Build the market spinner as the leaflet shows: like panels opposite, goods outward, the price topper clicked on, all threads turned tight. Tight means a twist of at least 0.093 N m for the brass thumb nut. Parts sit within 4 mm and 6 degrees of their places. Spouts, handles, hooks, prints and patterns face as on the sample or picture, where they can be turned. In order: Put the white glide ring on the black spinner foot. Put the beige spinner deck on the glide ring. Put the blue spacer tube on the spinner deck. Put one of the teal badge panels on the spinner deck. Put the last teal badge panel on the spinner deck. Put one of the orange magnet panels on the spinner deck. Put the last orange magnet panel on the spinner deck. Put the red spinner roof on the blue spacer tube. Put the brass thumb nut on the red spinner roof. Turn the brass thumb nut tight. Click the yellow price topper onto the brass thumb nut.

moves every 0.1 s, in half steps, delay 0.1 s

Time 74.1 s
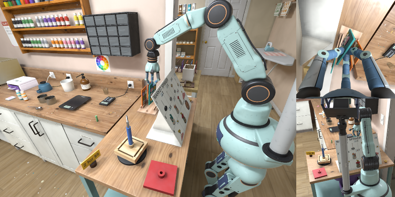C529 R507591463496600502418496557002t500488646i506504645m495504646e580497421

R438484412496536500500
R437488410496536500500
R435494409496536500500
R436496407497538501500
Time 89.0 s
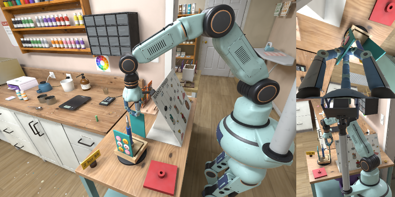C529 R484598389502600503446504416002t500488646i506504644m495504646e565504393

R493508488
R499502497499498502500
hold
hold
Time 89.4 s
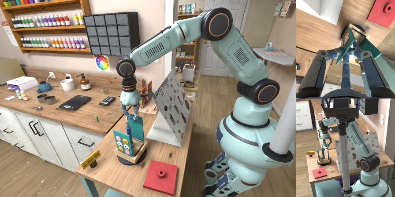C529 R483600386501600503450503414002t500488646i506504644m495504646e563506391

R500502500
R497502496
R495504496500498500500
R497506496
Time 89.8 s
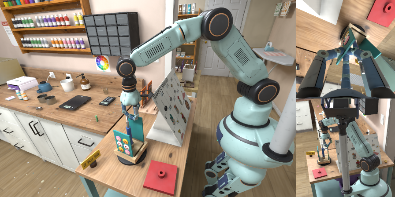C529 R482600386501600503450503413002t500488646i506504644m495504646e563506391

R499510497
R500510500
R500510500
R500510500
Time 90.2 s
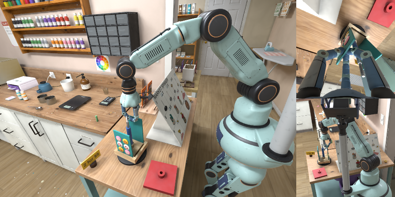C529 R482602385501600503451503413002t500488646i506504644m495504646e562507391

R500510500
R500510500
R500510500
R500510500t500517491m516490489
